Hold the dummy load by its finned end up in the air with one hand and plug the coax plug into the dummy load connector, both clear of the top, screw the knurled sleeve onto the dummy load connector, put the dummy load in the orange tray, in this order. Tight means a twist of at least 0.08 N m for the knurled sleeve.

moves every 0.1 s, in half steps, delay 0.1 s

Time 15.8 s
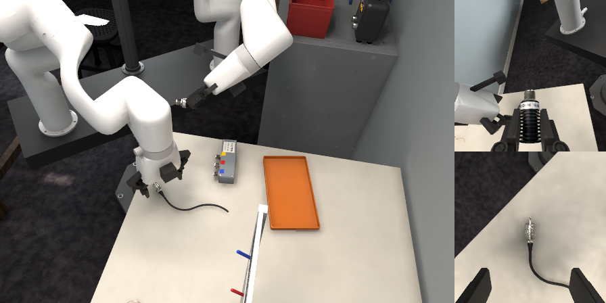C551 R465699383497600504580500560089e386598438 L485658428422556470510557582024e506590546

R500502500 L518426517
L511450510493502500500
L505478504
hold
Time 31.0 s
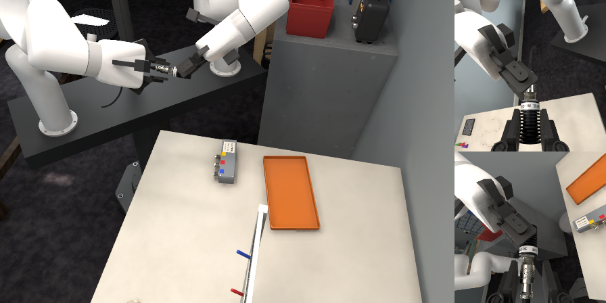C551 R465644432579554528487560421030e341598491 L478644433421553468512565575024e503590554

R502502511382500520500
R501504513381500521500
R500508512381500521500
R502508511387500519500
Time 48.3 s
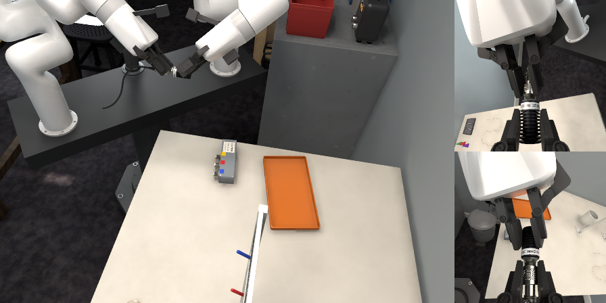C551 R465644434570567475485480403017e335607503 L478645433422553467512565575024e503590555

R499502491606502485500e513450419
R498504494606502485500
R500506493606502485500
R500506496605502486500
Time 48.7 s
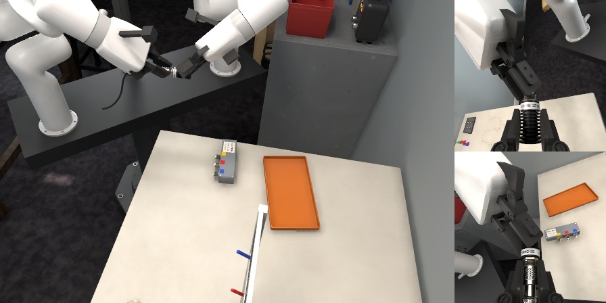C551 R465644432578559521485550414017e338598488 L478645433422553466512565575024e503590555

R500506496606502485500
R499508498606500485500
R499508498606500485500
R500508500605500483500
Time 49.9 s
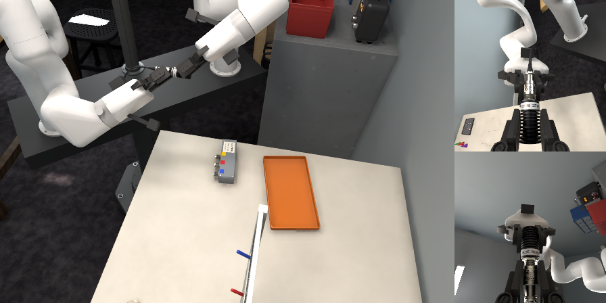C551 R465648432582455536510572568017e371591455 L478645433422553468513564575024e503590554

R498496497435498510500
R500494496404498516500
R501492497385498520500
R500490500382498520500
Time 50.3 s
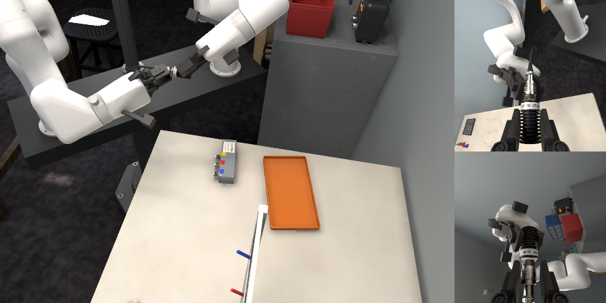C551 R465647432584488553502598520030e358590463 L478644433422553468513565575024e503590555

R500488500381498521500
R500490500381498521500
R502490503381498521500
R502492506381500521500
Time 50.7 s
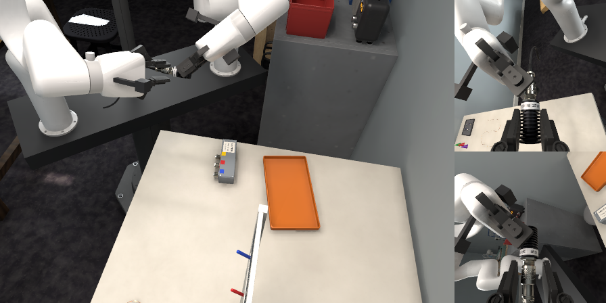C551 R465645432581540543490582443030e343594478 L478644433422553468513565575024e503590554

R501494509381500521500
R502496511381500521500
R502502511381500521500
R503502512382500520500e493554601
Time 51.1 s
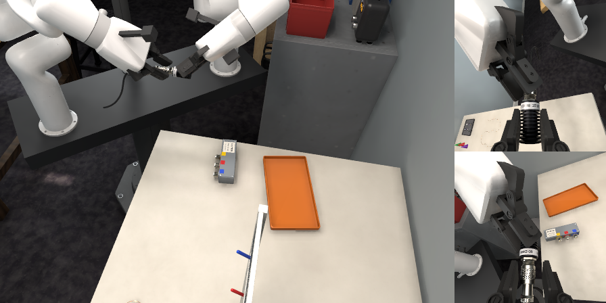C551 R465643433574567498484514402030e335602494 L478644433422553468513565575024e503590554

R501508513381500521500e506566612
R502508511387500519500e516576613
R500512507414500517500
R499510503445500511470
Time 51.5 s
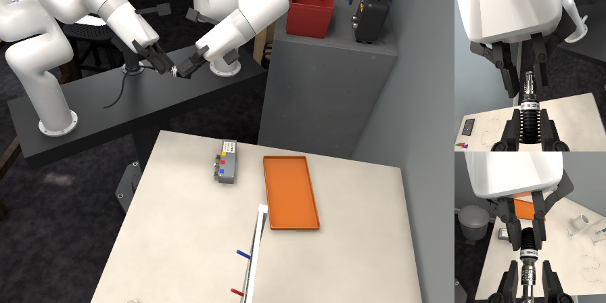C551 R466644435566556451489443419030e337615514 L478644433422553468513565575024e503590554

R499506498485500502500
R498504497519502497500
R500498496559502489500
R498498494588502485500
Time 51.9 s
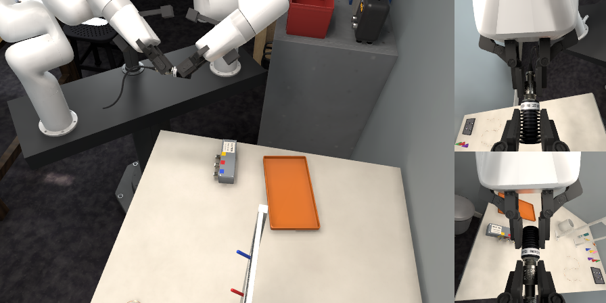C551 R466644435567559454487448415017e336613512 L478644433421553467512565575024e503590555

R499498491603502483500
R500500493604502484500e499444408
R500502493604502484500e510452418
R498502494604502484500e519458424
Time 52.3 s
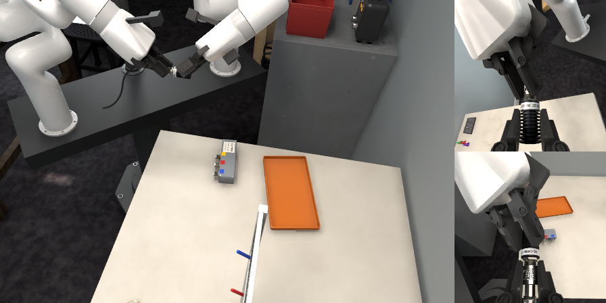C551 R465644433574567499484516403017e335602494 L478644433422553466511565575024e502590555

R498504494605502486500
R498504494606502485500
R500506496606502485500
R500506496604502484500
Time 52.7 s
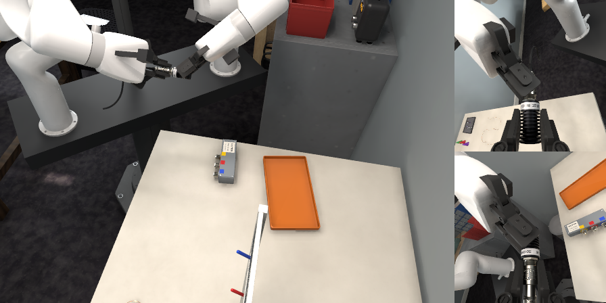C551 R465645432581544539489577438017e341595480 L478645433422553467512565575024e503590555

R501506497605500483500
R499508498605500483500
R499508498606500485500
R500508500605502486500
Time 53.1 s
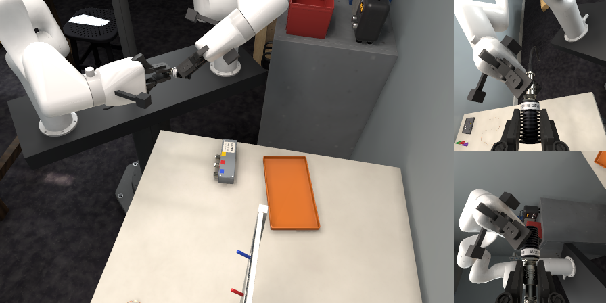C551 R465646432584499554499600503017e354590466 L478645433422554467513564576024e503590555

R501508502606502485500
R499508503601502484500
R500508500580500488500
R499506498551500491500
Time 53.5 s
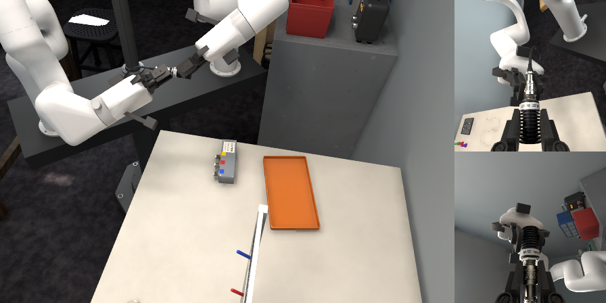C551 R465647432582458539509577563017e369590456 L478645433422554468513564576024e503590554

R499502498524500497500
R499502498512500500500
hold
hold
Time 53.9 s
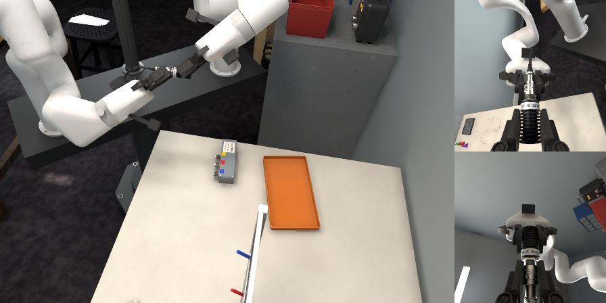C551 R465647432581453534510569571017e372591455 L478645433422553467512565575024e503590554

R500502496485500502513
R500500496465500505500
R500494496432498512500
R501492502405498517500
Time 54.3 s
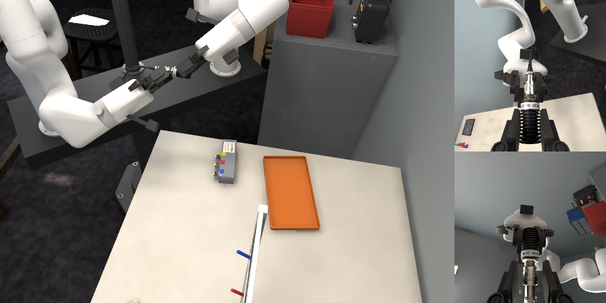C551 R465648432583464544507583555030e367590457 L478644433422553468513565575024e503590554

R500490496386498517500
R500492500381498521500
R500490500381498521500
R498488501379498522500
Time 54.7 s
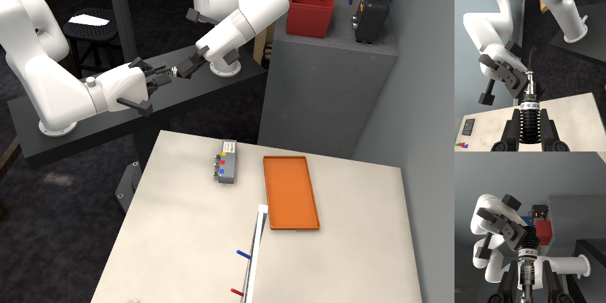C551 R465646432583514553496598480030e349591470 L478644433422553468513565575024e503590554

R501492502379500522500
R502490506381500521500
R504494510381500521500
R502496511381500521500
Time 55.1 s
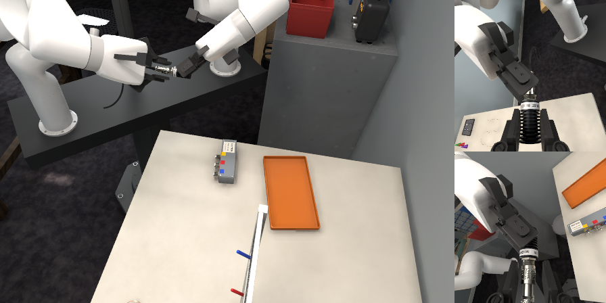C551 R465644432578558523486552416030e337597485 L478644433422553468513565575024e503590554

R503502512381500521500
R502504511381500521500
R501508513381500521500e508562611
R500508512387500519500e519574616
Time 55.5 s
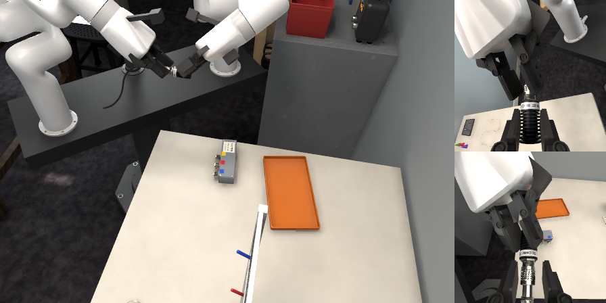C551 R466643434570565471485473405030e334607503 L478644433422553468513565575024e503590554

R500512507411500516500
R499512503445500511470
R499508498488502503500
R500502500519500497500
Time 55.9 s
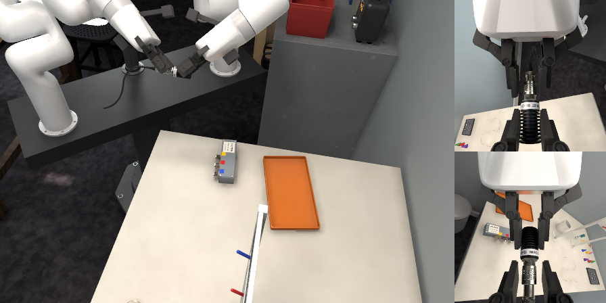C551 R466644435565553446489435425017e337616516 L478644433422553468513565575024e503590554

R498500494557502490500
R497500492586502486500
R499500491601502484500e489438403
R499502491605502483500
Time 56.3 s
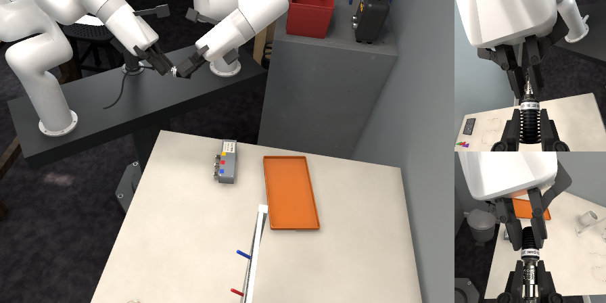C551 R466644434570567475485480403017e334606501 L478644433422553467512565575024e503590555

R498502494606502485500
R498502494606502485500
R498504494605502486500
R500506496605502486500
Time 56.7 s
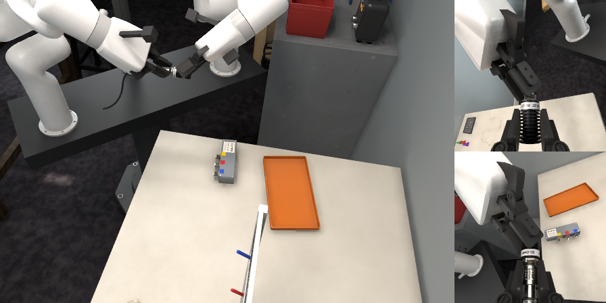C551 R465644432578559522486550415017e336598485 L478645433422553466512565575024e502590555

R500506496604502484500
R500508496606502485500
R499508498604500484500
R499508498606500485500
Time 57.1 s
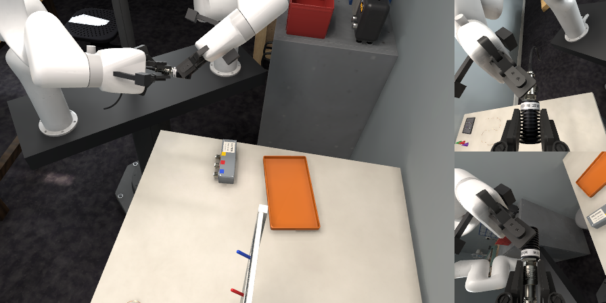C551 R465645432583523551493595468017e345592472 L478645433422553467512565575024e503590555

R500508500606502485500
R501508502606502485500
R501508502604502484500
R499508503601500484500
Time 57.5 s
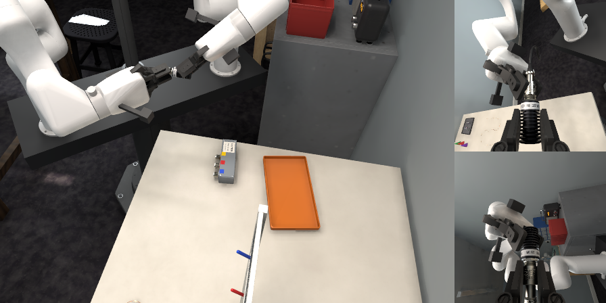C551 R465647432584476549505593537017e361590460 L478644433422554468513564576024e503590555

R500508500580500488500
R500506500551500491513
R499502498512500500500
R499500498477498505500
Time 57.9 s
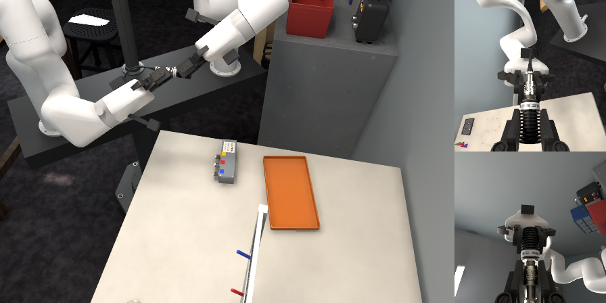C551 R465648432582455535510572569029e372591455 L478645433422553468513565575024e503590554

R499492498435498510500
R502494499404498516500
R498488497384498519500
R499492498382498522500
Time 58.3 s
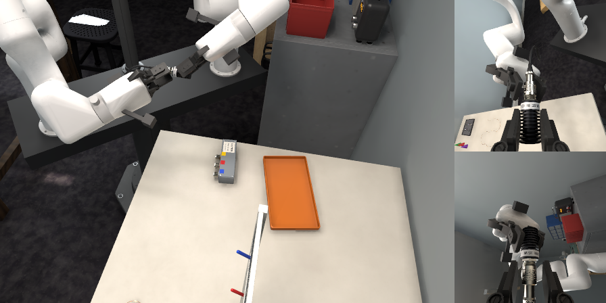C551 R465647432584487553502598520030e357590462 L478644433422553468513565575024e503590554

R499490498381498521500
R501490502381498521500
R502492503381498521500
R503492505381500521500
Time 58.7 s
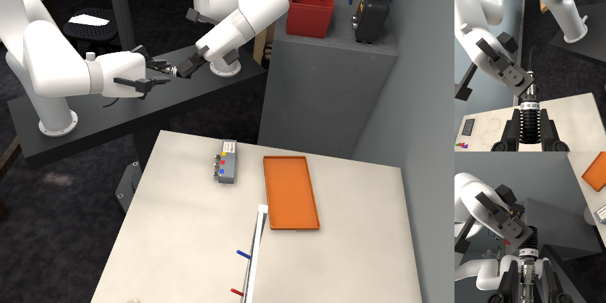C551 R465645432581540543491581443030e341594476 L478644433422553468513565575024e503590554

R503494508381500521500
R502496511382500520500
R500502512382500520500
R503504512381500521500e498550605
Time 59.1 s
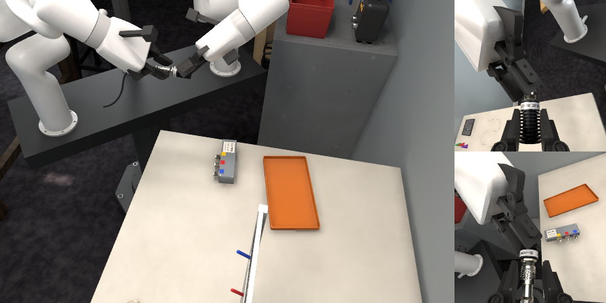C551 R465643433574567498485513402030e334601492 L478644433422553468513565575024e503590554

R503508512383500521500
R502510511387500519500
R500514507412502515500
R498512504444502509470
